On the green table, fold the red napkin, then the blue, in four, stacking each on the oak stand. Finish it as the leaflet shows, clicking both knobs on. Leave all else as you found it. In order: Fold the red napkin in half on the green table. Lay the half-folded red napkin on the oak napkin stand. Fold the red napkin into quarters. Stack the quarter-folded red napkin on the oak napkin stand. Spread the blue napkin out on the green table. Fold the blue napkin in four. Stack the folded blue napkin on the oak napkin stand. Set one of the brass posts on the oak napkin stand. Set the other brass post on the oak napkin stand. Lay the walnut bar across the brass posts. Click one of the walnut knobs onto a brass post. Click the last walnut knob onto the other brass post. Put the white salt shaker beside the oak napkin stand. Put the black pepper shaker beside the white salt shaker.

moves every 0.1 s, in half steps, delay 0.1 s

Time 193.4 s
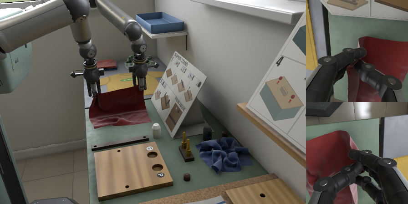C526 R420636561495597522479477595000t500500643i523496644m500512651r477495644e433525482 L476635571494597522521523405000t500504644i523505644m500489650r477471647e427525590

R509526446500506500500e516510466 L510524436500504500500
R509530446500504500500e517510461 L510528438500504500500
R509534448500504500500e516518468 L509534444500504500500
R508538451500504500500 L507540449500506500500
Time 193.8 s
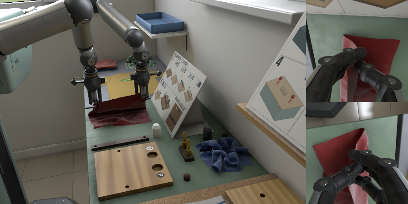C526 R422641550494597522483477596000t500500643i523496644m500512651r477495644e437527474 L478641557494597522518523404000t500504644i523505644m500489650r477471647e431531579

R506544455498504502500 L508546453e514556454
R509548459498504502500 L506550457498504500500e511560460
R506550467500504500500 L505552465498504502500e509556461
R502546471500504500500 L504550469500504500500
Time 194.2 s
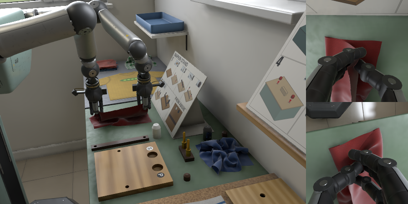C526 R424651540494597522486478596000t500500643i523496644m500512651r477495644e440532468 L481651547494597522515523404000t500504644i523505644m500489650r477471647e434541569

R501538478500504500500 L501540478500504500500
R500528484500504500500 L498530486500504500500
R501514494 L499514492
R500504498
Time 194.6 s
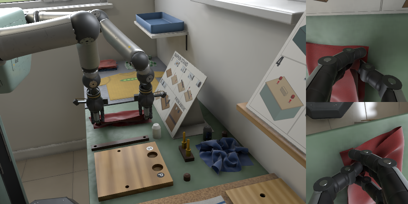C526 R425660535494597522489478597000t500500643i523496644m500511651r477495644e442539466 L482660542494597522511523403000t500504644i523505644m500489650r477471647e434549562

L498498500
hold
hold
hold
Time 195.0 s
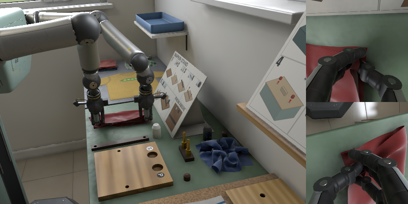C526 R425661535494597522489478597000t500500643i523496644m500511651r477495644e442539466 L482661542494597522511522403000t500504644i523505644m500489650r477471647e434550562

R500498500
L498496502
hold
L496498501
hold
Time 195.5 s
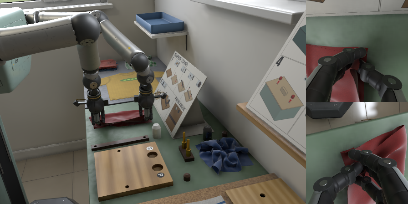C526 R425660535494597522489478597000t500500643i523496644m500511651r477495644e442539466 L482661542494597522511522403000t500504644i523505644m500489650r477471647e434550562

hold
Rt500505497m500484493r500501500 L498498498t500507501i500487503m500503496r500516501
R500498498t500495500i500509502m500493495r500510502 Lt500512500i500483502m500499495r500516500
R499498496t500477503i500523503m500511497r500526504 L499496496t500518501i500482502m500495495r500510500
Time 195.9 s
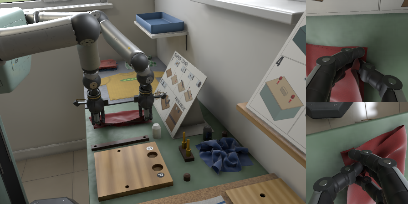C526 R425660535494597522489478597000t500500642i523497644m500511650r477496644e442539466 L482661542494597522511522403000t500506644i523499645m500489649r477478648e434550562

R499498494t500467503i500535502m500517497r500537502 L499496494t500518500i500485501m500490497r500499499
R501494492t500467502i500527501m500524498 L499494492i500487501m500488501r500493500
R501490490t500478500i500520500r500519499 L499490490t500510500i500488500m500488502r500490500
R502482484 L502480484t500509500i500488500m500489502r500489500
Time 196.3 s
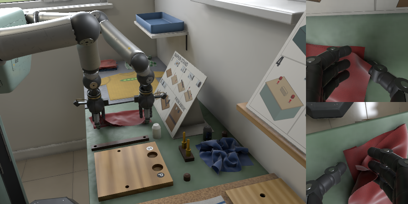C526 R426660533495597522489478597042t500470646i523528647m500529647r477530647e442539464 L482660540494597522511522403026t500524645i523481647m500480646r477480647e434550561

R502470482 L502470484498498498500t500510500i500488500m500489501r500488500
R497454496492494497500t500498500e488458516 L498454498492494497500t500510500i500489500m500489500r500489500
R492442517483490494500e477442551 L492440519485492496500
R489436536477488493500i500501500e465442575 L489434538479488493500t500505500
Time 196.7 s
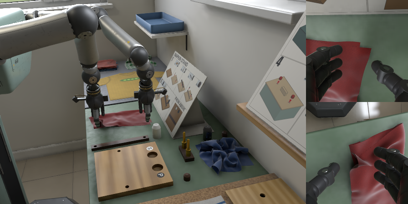C526 R426652531495598518486481597056t500462645i523535647m500536647r477536646e442533463 L483652538495598518514518403049t500534645i523467647m500467647r477467647e434545563

R485440542475488493500 L488440544477486493500i500498500
R487452536479490495500 L489452536479490495500
R491464523485492496500 L493462523485492496500
R495480509 L497478508492496497500
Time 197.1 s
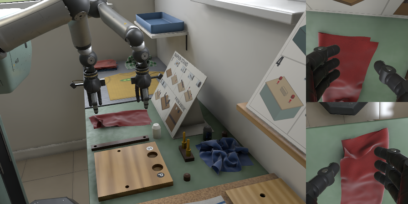C526 R424641539499600502478498598056t500462645i523536647m500536647r477536646e434522478 L480641547500600502523502403056t500537645i523465647m500464647r477464647e431536585

R498494500498498498500
hold
hold
R498498500
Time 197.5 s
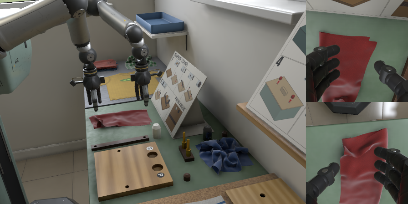C526 R424639540500600500477500597056t500462645i523536647m500536647r477536646e432520482 L481639547500600500524500403056t500537645i523464647m500464647r477464647e429535590

L496498501
L496498501
R498498498 L496500501
hold
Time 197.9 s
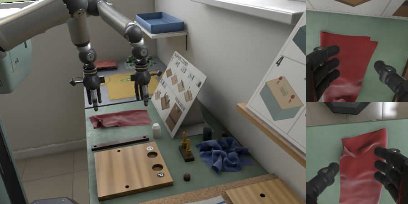C526 R424639540500600500476500597056t500462645i523536647m500536647r477536646e432520482 L480639547500600500524500403056t500537645i523464647m500464647r477464647e429535591

hold
hold
R501504496500484500500e507510493 L489502508500484500500
R507508491502466500500e513518488 L480508517500466500500
R512514486502452500500e511514489 L471514528500450500500
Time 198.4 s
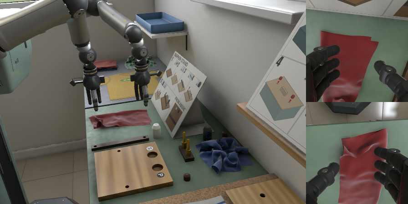C526 R424640540500600500472500596056t500462645i523536647m500536647r477536646e432521482 L479640548500600500528500404056t500537645i523464647m500464647r477464647e429535592

R516518484500442500500e512516486 L464518535500440502500
R520520485500430500500e514524486 L453520538500430502500
R526522486500424498500e515528488 L444522538500424500500
R535522491500422498500e515532488 L438522532500422500500
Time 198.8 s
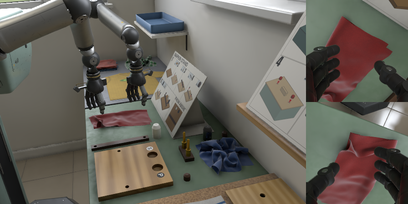C526 R428644537499600500434499575056t500462645i523536647m500536647r477536646e435525479 L472644556499600500567500425056t500537645i523464647m500464647r477464647e425539602

R544522496502422500500e511530492 L427522528500420500500
R551522501502422500500e508532499 L424522520500422500500
R553520505500424498500e508538501 L423522516500424502500
R543518506500434498500e506532501 L435516511500434502500
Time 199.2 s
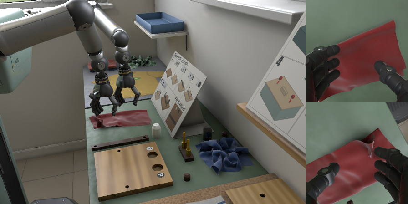C526 R438649537499600500403499526056t500462645i523536647m500536647r477536646e437531477 L457649562500600500597500475056t500537645i523464647m500464647r477464647e418545615

R533514504502446500500e506530499 L449514509500448500500
R523516503502468500500e504528501 L466518504500472500500
R516520502e504532501 L476520501
R510514499e501524506 L486512500
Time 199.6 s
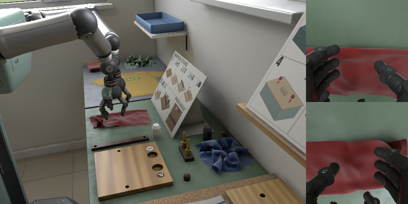C526 R446653538499600500401499487056t500462645i523536647m500536647r477536646e439538477 L446653564500600499599500513056t500537645i523464647m500464647r477464647e413550622

Re500508502
hold
hold
hold
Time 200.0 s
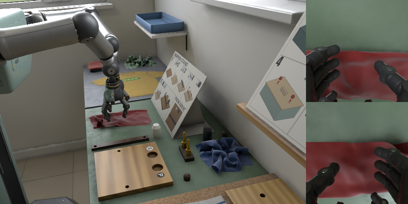C526 R447655538499600500401499487056t500462645i523536647m500536647r477536646e439540477 L444655565500600499599500513056t500537645i523464647m500464647r477464647e413551622

hold
L501498496
R499498496
hold
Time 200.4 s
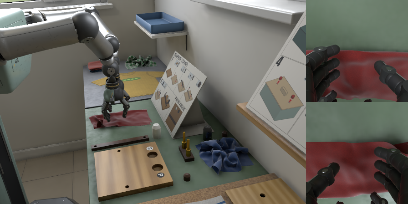C526 R447655538500600500401500487056t500462645i523536647m500536647r477536646e439540477 L445655564500600499599500513056t500537645i523464647m500464647r477464647e413551622

L500498498
hold
hold
R499508504504498499500t500503500i500497500m500497500r500497500 L497508494496496499500t500497500i500503500m500503500r500503500
R497516508508496501500i500498500m500498500r500498500 L497516492492494499500t500496500i500502500m500502500r500502500
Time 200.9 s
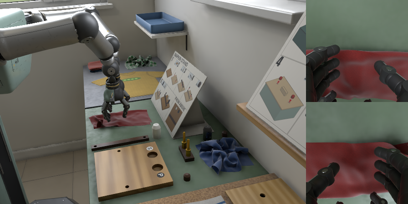C526 R447655538500600500401500487056t500462645i523536647m500536647r477536646e439540477 L445655564500600499599500513056t500537645i523465647m500464647r477464647e413551622

R499518508508496501500t500501500m500499500r500499500 L497516494492494499500t500499500i500501500m500501500
R499514508508496501500t500502500i500499500m500499500r500499500 L497512494494496499500t500498500i500501500m500501500r500502500
Rt500507499i500496500m500496500r500497500 L497508494496498499500t500499500m500502500r500501500
Rt500502500i500499500m500499500r500499500
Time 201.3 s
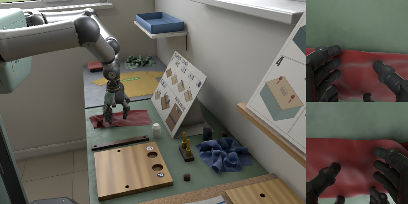C526 R447659540499600506401500484052t500464645i523534647m500534647r477534646e440543476 L444659563501600494599500517052t500535645i523466647m500466647r477467647e411554624

R498498498 Lm500501500
Rt500498500
R498502498 L498500498
R498512498 L498512498
R498522498 L498522498
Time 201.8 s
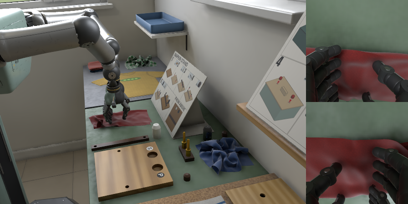C526 R447659540499600506401500484050t500466645i523533647m500533647r477533646e440543475 L445659563501600493599500517050t500535645i523467647m500467647r477467647e411554624

R498520498 L498518498
R500510498 L498510498
R500508498502500500500 L500508498500500500500
hold
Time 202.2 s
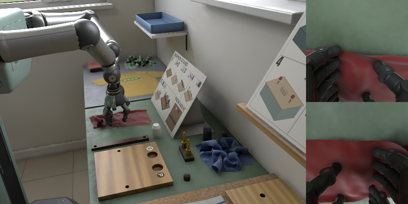C526 R447662540498600506401499484050t500465645i523533646m500533647r477533646e440546476 L444662563501600493599500517050t500535645i523467646m500467647r477467647e411556623

Ri500501501
hold
hold
Rt500503500i500497501m500496500r500497500 Lt500497500i500503501m500504500r500504500
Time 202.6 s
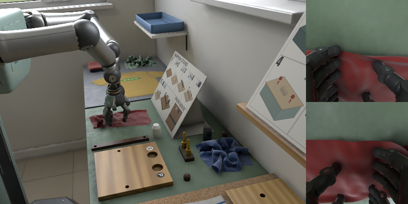C526 R447662540498600506401499484050t500466645i523533646m500533647r477533646e440546476 L445662563500600494599501517050t500534645i523467646m500467647r477467647e412556623

Rt500505500i500496501m500495500r500495500 Lt500495500i500504501m500505500r500506500
Rm500495500 Lm500505500
R500508498t500505500i500496501m500495500r500495500 Lt500495500i500504501m500505500r500506500
Rt500505500i500496501m500495500r500495500 Lt500495500m500505500r500506500
Rt500505500m500495500r500495500 Lt500495500i500504501m500505500r500506500
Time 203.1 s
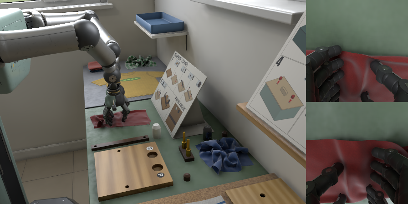C526 R447662540497600506401499484042t500470645i523531646m500529647r477528647e440546476 L444662563500600494599501517041t500530645i523467646m500472647r477473647e412556623

R502506498t500505500i500496501m500495500r500495500 L500506500t500495500m500505500r500506500
Rt500505500i500496501m500495500r500495500 Lt500495500m500505500r500506500
Rt500505500i500496500m500495500r500495500 Lt500495500i500505500m500505500r500506499
Rt500505500i500496500m500495500r500495500 Lt500495500m500505500r500506499
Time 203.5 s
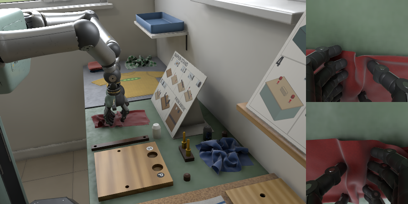C526 R447662541497600506401498484031t500475645i523529646m500524647r477522647e440546476 L444662563500600494599502517030t500525645i523467646m500477647r477480647e412556623

Rt500505500i500496501m500495500r500495500 L500504500t500495500i500500501m500505500r500506500
R499506496t500505500m500495500r500495500 Lt500495500m500505500r500505500
Rt500505500i500496501m500495500r500495500 L500506500t500495500m500505500r500505500
Rt500505500m500494500r500495500 Lt500495500m500505500r500505500
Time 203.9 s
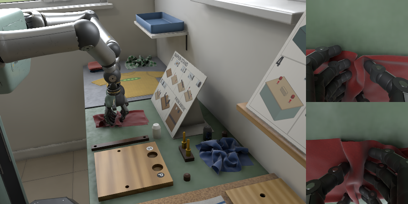C526 R447662541498600506401499484021t500480645i523526646m500519647r477516647e440546476 L444662563500600493598501517019t500520645i523467646m500483647r477486647e412556623

Rt500505500i500496501m500494500r500495500 Lt500495500m500505500r500505500
Rt500505500i500496501m500494500r500495500 Lt500495500m500505500r500505500
Rt500505500i500496501m500494500r500495500 Lt500495500m500505500r500506500
Rt500505500i500496501m500494500r500495500 Lt500495500m500506500r500506500
